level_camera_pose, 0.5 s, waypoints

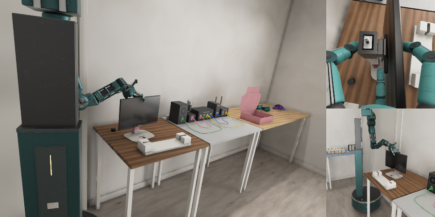R -151 364 1396, 49 73 48, 37 32 -87, 80, tips 0 -55 153, 47 27 153, -31 18 151. Base. Camera 1408, 3 27 96, 99 -11 0
R462591599549573548537532413080t500500500i500500500m500500500 B500500500

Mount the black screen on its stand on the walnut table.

R461588598549573548537532413091t500501500i500499500m484509502
